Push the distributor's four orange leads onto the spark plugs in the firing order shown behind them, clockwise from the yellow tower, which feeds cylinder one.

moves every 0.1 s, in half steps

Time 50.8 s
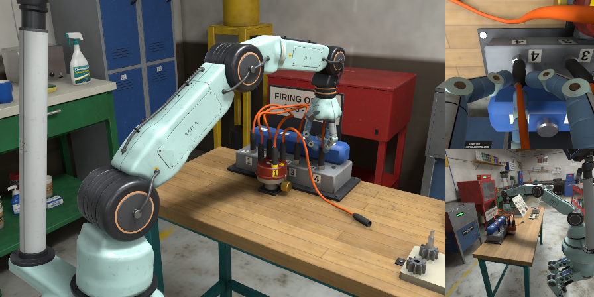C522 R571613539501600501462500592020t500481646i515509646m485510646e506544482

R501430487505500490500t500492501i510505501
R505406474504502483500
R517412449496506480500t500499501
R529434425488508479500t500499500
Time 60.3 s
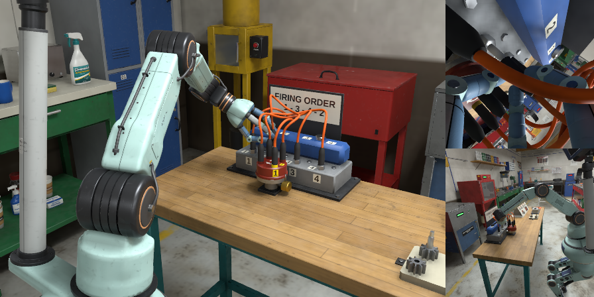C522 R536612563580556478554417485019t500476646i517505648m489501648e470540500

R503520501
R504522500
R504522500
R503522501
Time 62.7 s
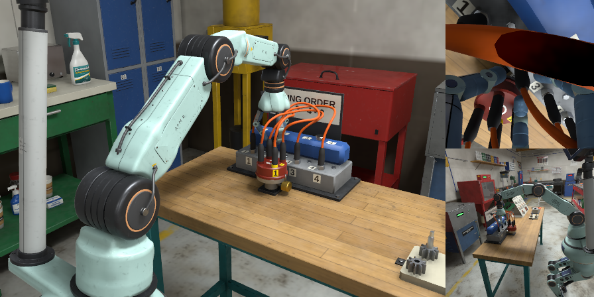C522 R539615564501600500596499473036t500474646i523513646m479514647e491541491

hold
Rm499501500
Ri499500500m498501500
Ri499500501
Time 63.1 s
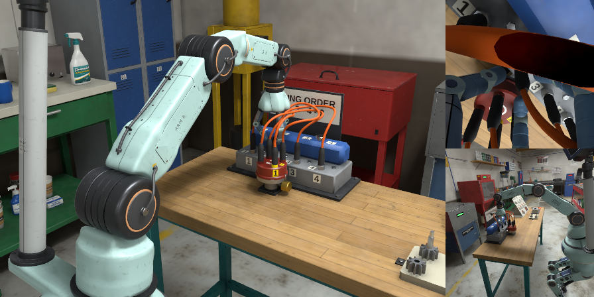C522 R539615564501600500596499473036t500474646i523513646m478514647e491541491

hold
Rt500504500i496498500m503498500
R506500498i495497500m504497500
R507502497499500503500t500505500i495497499m504497500
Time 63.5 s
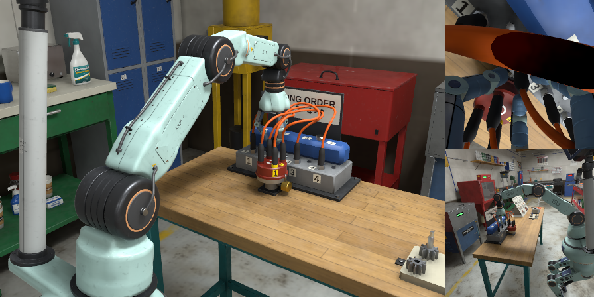C522 R539615564501600500596499473030t500477646i520511647m479512647e491542492

R507502497t500505500i495497500m504497500
R507502497t500504500i495497500m504498500
R506502498t500505500m504498500
Rt500504500i495497500m505498500
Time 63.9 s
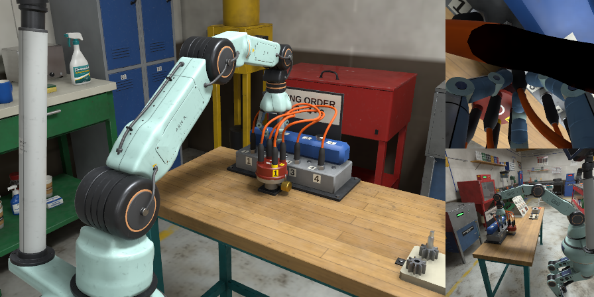C522 R540615563501600500596499473018t500483646i514508647m484508646e492542492

Rt500504500i495497500m504498500
Rt500501500i499499499m505498500
Rt500505498i493496496m506497497
Rt500515493i480489488m518490489
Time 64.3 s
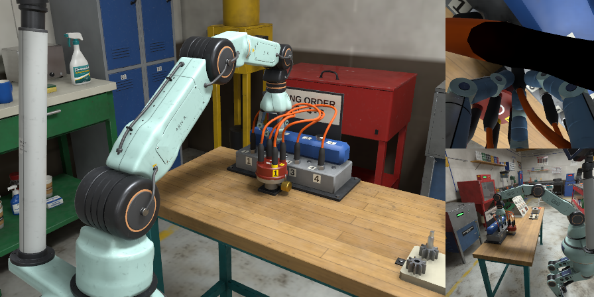C522 R540615563501600500596499473013t500485647i512507647m487507647e492542492

R501504497t500524486i470483477m528484478
R499508496t500526484i468481474m531483475
R499512496
R501518497i469481474
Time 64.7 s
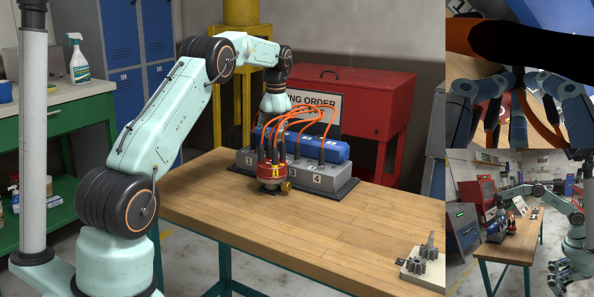C522 R540616563501600500596499473010t500487646i511507646m488506646e492542492

R501522497
R501528497
R501532497
R501536497
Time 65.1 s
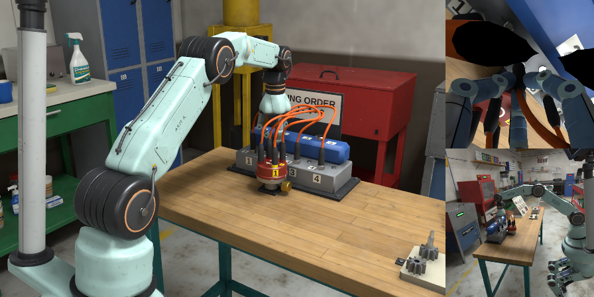C522 R540617563501600501596499473010t500487646i511507646m488505645e492542492

R503536497
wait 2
R501518497t500522486i472483478m528486479
R502504499t500510493i486491489m515494490
R502494499t500493499i505502498m496504499
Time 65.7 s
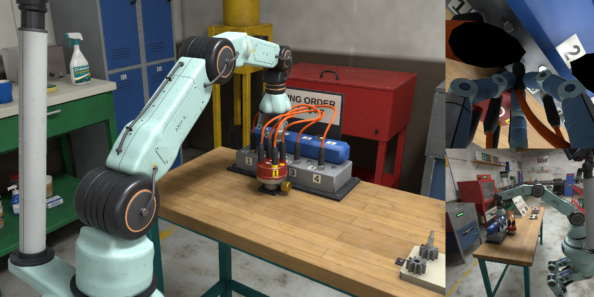C522 R540616563501600500596499473011t500486646i511506646m488505645e492542492

R499484498t500486501i514508501m488509501
R499468498502500499500t500484502i515509502m486510502
R498454494t500490502i515509502m486510502
R495428487504500499500i510506501m490507501
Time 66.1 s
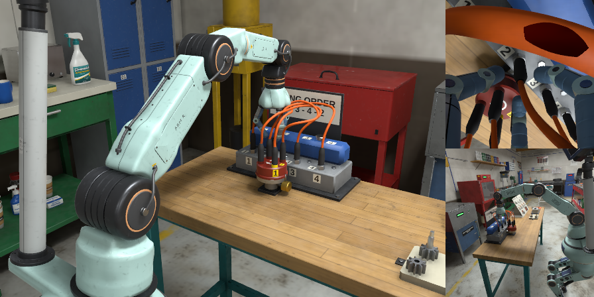C522 R539612563502600501596499473037t500472646i523513646m478512646e491540490

R488400479506500498500t500501500i502501500
R477388464504500499500t500501500
R467390453502500499500i497498500
R458398441500500500500i498499500m499502500
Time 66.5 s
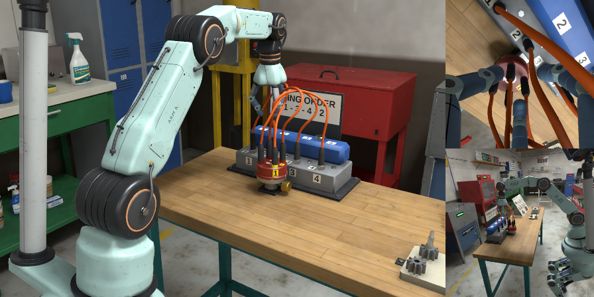C522 R535593558503600504596498473044t500472647i526515646m472516647e485528481

R454408430496500501500
R454430432494500502500i500501500m499500501
R459458445493500505500m500499501
R471480464m503497500
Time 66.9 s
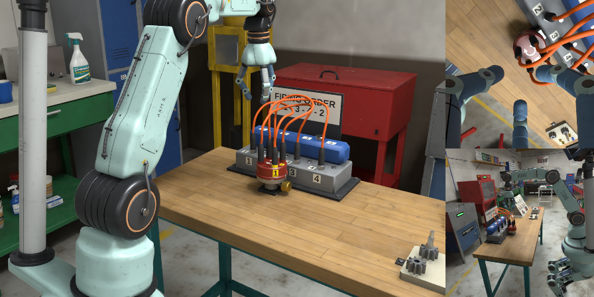C522 R524576543501600502596499473044t500472647i525514647m472517647e477517470

R483492479496500501500
R491496488496500501500m503498499
hold
hold
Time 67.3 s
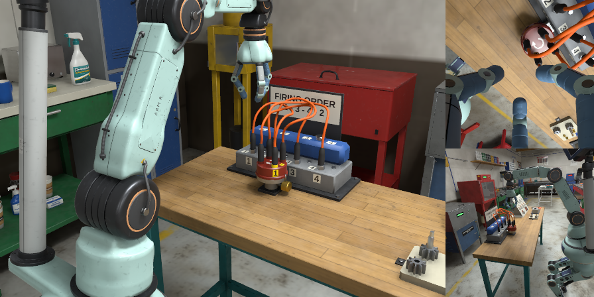C522 R522575540501600500596499473041t500472647i525514647m475515647e475516467

hold
hold
hold
hold
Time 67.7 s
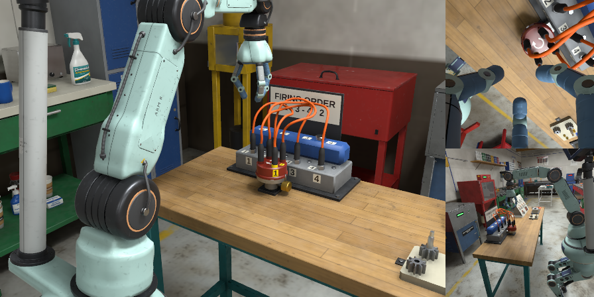C522 R522575540500600500596500473041t500472647i525514647m475515646e475516468

hold
hold
hold
hold
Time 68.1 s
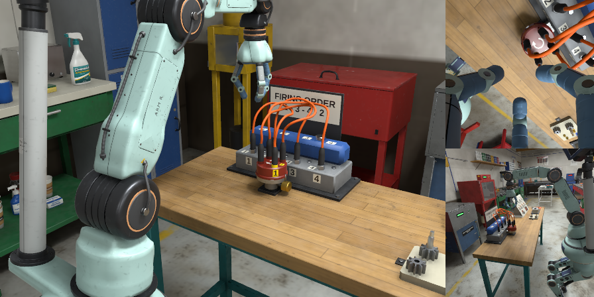C522 R522575540500600500596500473041t500472647i525514647m475515646e475516468

done
